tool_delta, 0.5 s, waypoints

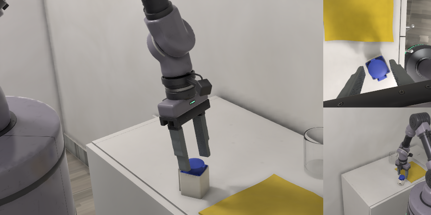R 31 593 991, 13 99 -11, -65 0 -76, 59. Camera 1420, -3 43 90, 100 7 0

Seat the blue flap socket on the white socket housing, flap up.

R496511425500500500503
